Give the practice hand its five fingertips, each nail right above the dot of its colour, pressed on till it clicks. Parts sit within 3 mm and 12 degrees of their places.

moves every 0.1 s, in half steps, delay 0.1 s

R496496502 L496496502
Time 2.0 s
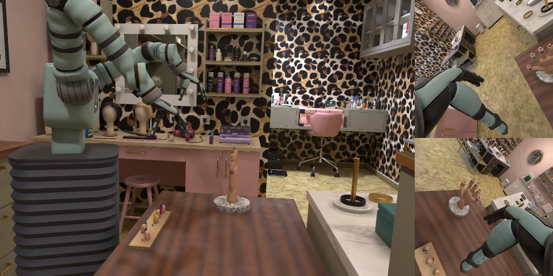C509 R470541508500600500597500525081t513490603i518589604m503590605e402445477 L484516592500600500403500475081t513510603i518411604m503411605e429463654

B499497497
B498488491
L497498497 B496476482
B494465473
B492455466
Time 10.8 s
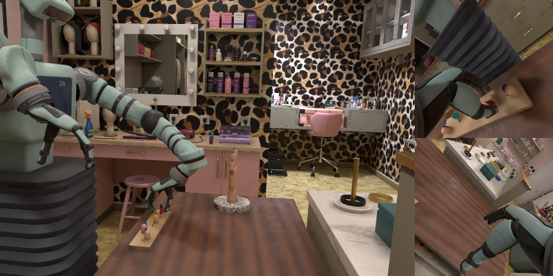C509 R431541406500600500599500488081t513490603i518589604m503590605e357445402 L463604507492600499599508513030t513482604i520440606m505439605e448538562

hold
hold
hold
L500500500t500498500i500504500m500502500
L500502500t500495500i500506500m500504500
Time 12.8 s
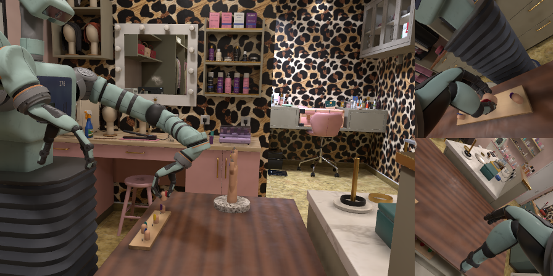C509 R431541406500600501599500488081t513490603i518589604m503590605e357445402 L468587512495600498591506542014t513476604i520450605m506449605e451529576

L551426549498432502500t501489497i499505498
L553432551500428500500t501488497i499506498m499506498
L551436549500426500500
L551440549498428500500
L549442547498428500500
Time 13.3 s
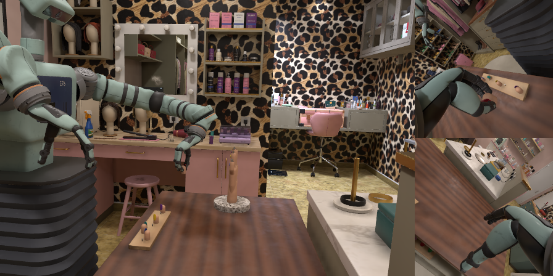C509 R431541406500600500599500488081t513490603i518589604m503590605e357445402 L483569525497600494544506590013t513475604i520450605m505449605e447519598

L549444547498428500500
L549446545500428500500
L549448545500428500500e477450542
L549448545500426500500
L549448545500426500500
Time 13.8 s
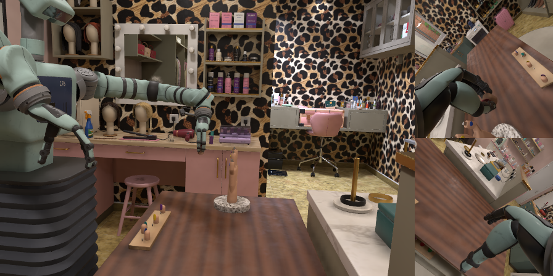C509 R431541406500600500599500488081t513490603i518589604m503590605e357445403 L497556536501600494481506598013t513475604i520450605m505449605e441509610

L551450547500428498500
L551454547500428498500
L555458551500426500500
L561464555500426500500
L565480559502428498500
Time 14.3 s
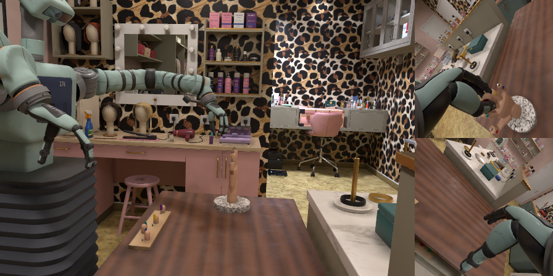C509 R431541406500600500599500488081t513490603i518589604m503590605e357445403 L514543551505600495418507557013t513475604i520450605m505449605e437495614

L565502559502428498500
L559536551502428500500
L547568539502432500500
L529584525502442498500
L512582514504452498500
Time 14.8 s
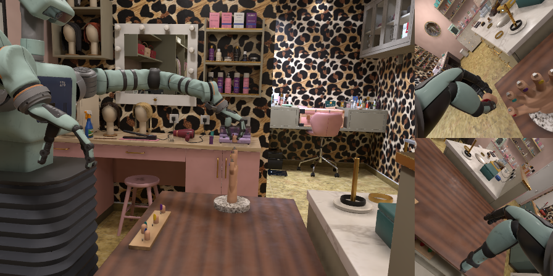C509 R432541406500600500599500488081t513490603i518589604m503590605e357445403 L529553563506600499400506501013t513475604i520450605m505449605e442496608

L502568506504468498500
L498550502502484500500
L496528500t500490497m500505498e508512488
Lt500492498i499504498m500504498e502498494
hold
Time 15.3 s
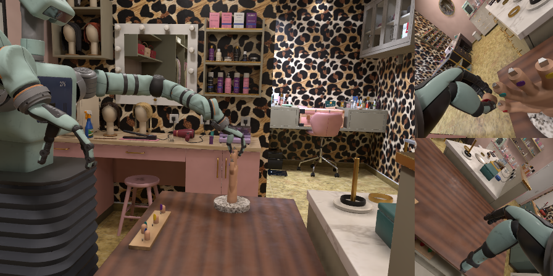C509 R431541406500600500599500488081t513490603i518589604m503590605e357445403 L530567564507600501402507481013t513475604i520450605m505449605e446504603

Li499504499
hold
hold
L498510500500504500500
L498520500500508498500
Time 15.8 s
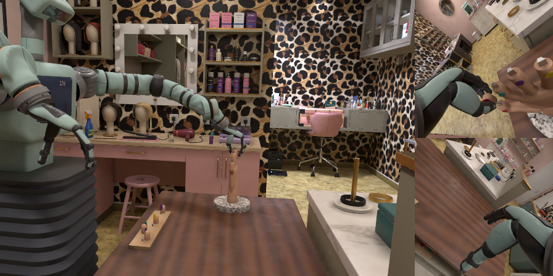C509 R432541406500600500599500488081t513490603i518589604m503590605e357445402 L530568564506600501402507482014t513476604i520450605m505449605e446504603

L498518500
L496510502
L496506502
L498506500
hold
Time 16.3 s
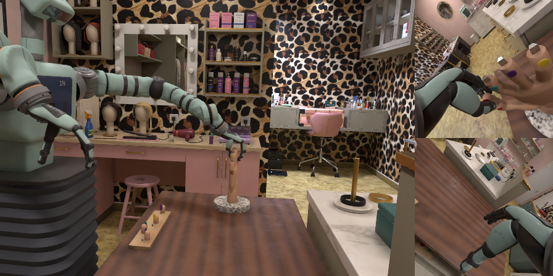C509 R431541406500600500599500488081t513490603i518589604m503590605e357445402 L530572564507600501402507484013t513476604i520450605m505449605e446506603

Lt500490497i499505498
Lt500489497i499506498m500505498
Lt500488497
L498500502500500502500t501485495i498507497m500507497
L498504502500500506500t502477491i497511495m500510495
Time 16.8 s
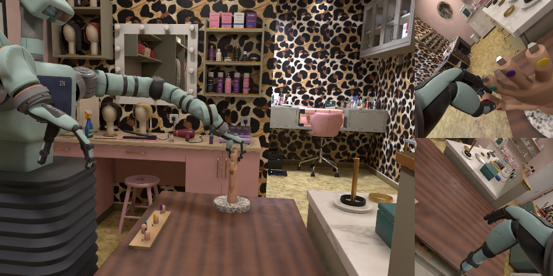C509 R431541406500600500599500488081t513490603i518589604m503590605e357445402 L530572564507600501401507484013t512475604i520451605m505450605e446506602

L500508500498500508500t502475490i497512495m500511495
L500514500i498513495m499512495
L498518500
L498520502t504476490
hold
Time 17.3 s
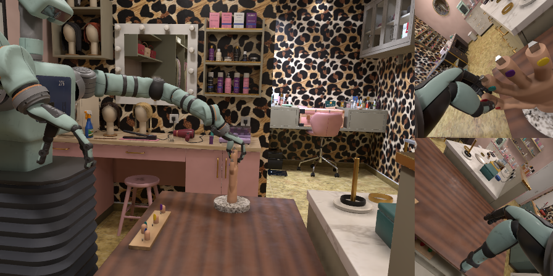C509 R431541406500600500599500488081t513490603i518589604m503590605e357445402 L530573564504600500401504484012t511474604i520451605m504449605e447507601

L498504502
L498494502
hold
L498494502
hold
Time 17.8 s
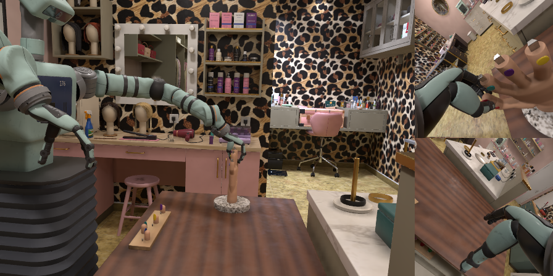C509 R432541406500600500599500488081t513490603i518589604m503590605e357445402 L530574564503600500401503484012t512475604i520451605m504450605e447507601

hold
L498496502t503481494i498509497m500509496
L498498502t501493499i499503499m500503499
Lt500501500i500499500m500499500
Li500499500
Lt500501500i500498500m500498500
Lt500502500i500498500m500498500
Lt500505500i500493500m500493500
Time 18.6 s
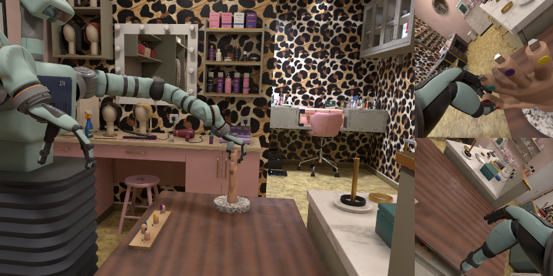C509 R431541406500600500599500488081t513490603i518589604m503590605e357445402 L530574564503600500401503484017t512478604i520449605m504448605e447507601

Lt500507500i500491500m501492500
Lt501504500
Lt501501500
hold
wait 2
L496496498
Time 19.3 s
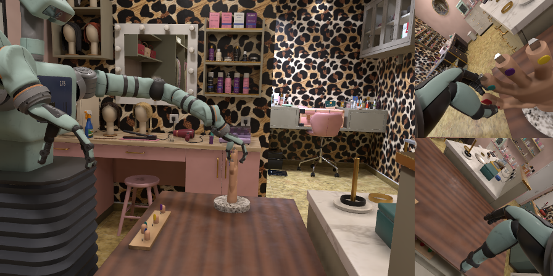C509 R431541406500600500599500488081t513490603i518589604m503590605e357445402 L530574564503600500401503484030t513482604i520440605m505440605e447507601

hold
hold
hold
L498466502
L498434500
L492412494
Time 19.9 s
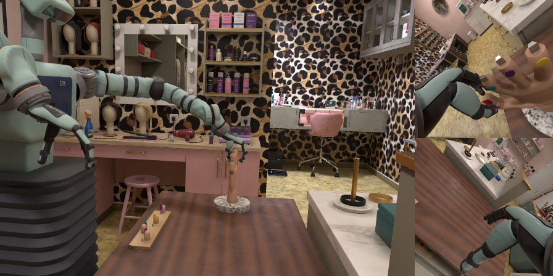C509 R432541406500600500599500488081t513490603i518589604m503590605e357445402 L530571564503600500401503484030t513482604i520440605m505440605e447506602

L482402488
L461412475e488444512
L439434459502502500500e486450512
L425470447
L419504442500500500500
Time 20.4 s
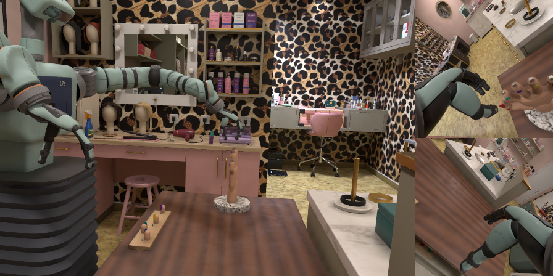C509 R431541406500600500599500488081t513490603i518589604m503590605e357445402 L520548557505600501401505485030t513482604i520440605m505440605e443491607

L417530442
L421544444
L423552446500502500500
L425558447
L427558449
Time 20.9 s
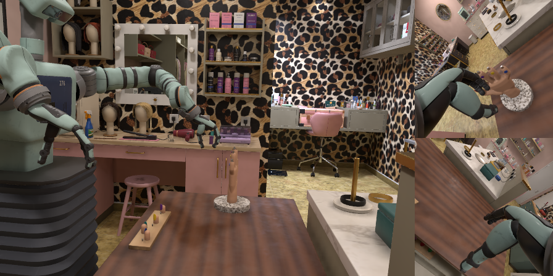C509 R432541406500600500599500488081t513490603i518589604m503590605e357445402 L500557543505600501401506485030t513482604i520440605m505440605e444494605

L427560449500500500500
L427560451
L427562451
L431562451500502500500e523546446
L433564453
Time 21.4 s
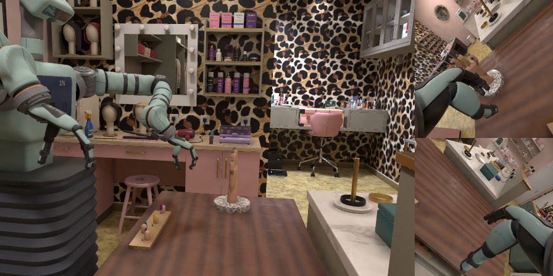C509 R431541406500600500599500488081t513490603i518589604m503590605e357445402 L480575529506600501401506485030t513482604i520440605m505440605e450505595

L435566457
L441564461500500498500
L457556473
L478542486
L490522496
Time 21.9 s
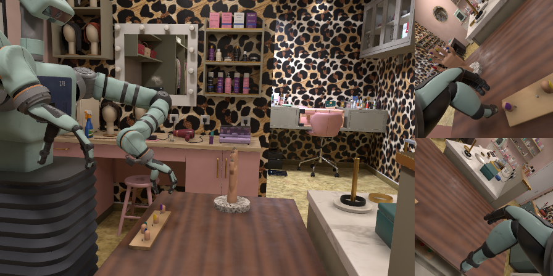C509 R431541406500600500599500488081t513490603i518589604m503590605e357445402 L464594518507600501401507486030t513482604i520440605m505440605e452523580

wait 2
L498498502
L498498502
hold
L500498504
hold
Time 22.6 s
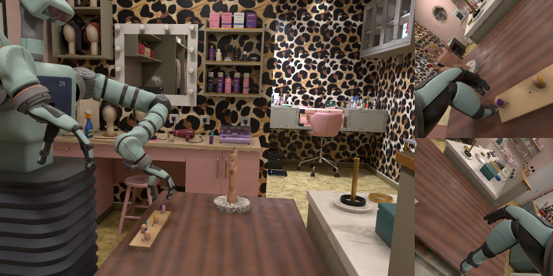C509 R431541406500600500599500488081t513490603i518589604m503590605e357445402 L463596517507600501401507486030t513482604i520440605m505440605e452524580

hold
hold
L500520502
L502542502
L502540502
L500528502e486534506
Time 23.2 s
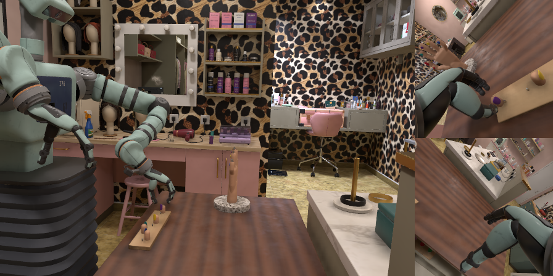C509 R431541406500600500599500488081t513490603i518589604m503590605e357445402 L464602518507600501401507486030t513482604i520440605m505440605e451528580

L498514502e486528510
hold
L498498502
hold
Lt500496500i500502500m500502500
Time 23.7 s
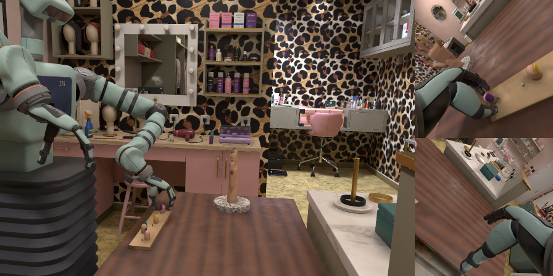C509 R431541406500600500599500488081t513490603i518589604m503590605e357445402 L464605518507600501401507486030t513482604i520440605m505440605e449532581

L500498500t500494500i500505500m500505500
hold
Lt500495500i500505500m500505500
L498498502t500496500i500505500m500505500
Lt500496500i500505500m500505500
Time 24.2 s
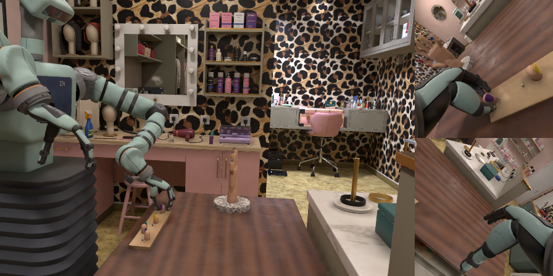C509 R431541406500600500599500488081t513490603i518589604m503590605e357445402 L464605518507600501401507486018t513476604i520445605m505445605e449532581

Lt500496500i500505500m500505500
Lt499500500i500505500m501500500
Lt500498499i499501499m500501499
Lt501492498i499502499m500503499
Lt502487496i499504498m500506498
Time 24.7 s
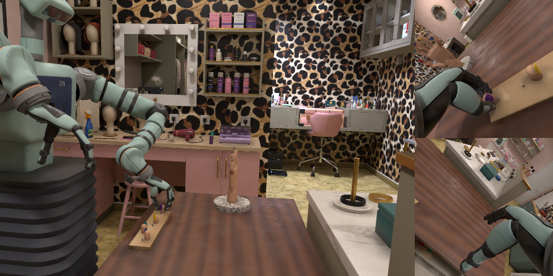C509 R431541406500600500599500488081t513490603i518589604m503590605e357445402 L464606518507600501401507486013t513474604i520449605m505449605e449532581

L500492502t501490497i499504499m500504498
L500466502500502500500i499505499m500505498
L504438504500506500500
L522420514500516500500t500491497e513434534
L540412523500524500500t500489497i499506498m499506498e509414550
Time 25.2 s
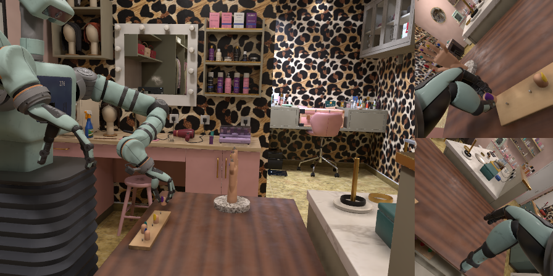C509 R431541406500600500599500488081t513490603i518589604m503590605e357445402 L467594519507600501401507493011t513473604i520449606m506449605e451523585

L557412531500530500500t501487496e495412562
L567418535500534500500e483418568
L569424539500536502500i499506498m500506497e475422567
L573428539500538500500e473430555
L575432539498540500500
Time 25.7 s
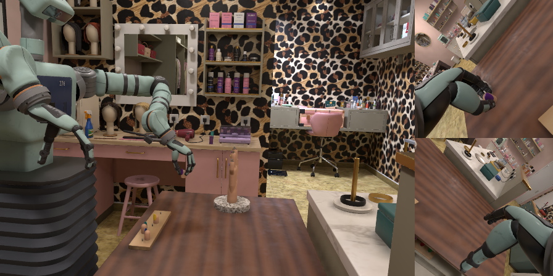C509 R431541406500600500599500488081t513490603i518589604m503590605e357445402 L483574527506600499403506521010t513472604i520450605m505449605e448505599

L577434540498540500500
L577434542500538500500
L577436542500538500500
L581438542500538500500
L583438542500534498500
